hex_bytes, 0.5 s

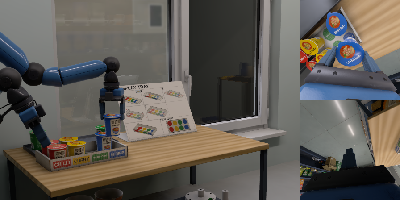R -333 334 1310, 42 90 12, -29 0 96, 0. L -168 357 1826, 0 100 0, 98 0 -22, 78. Base. Camera 1357, 0 16 99, 100 2 0

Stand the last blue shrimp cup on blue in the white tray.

800800800800800800FF87FE803B9580080080032C800800800
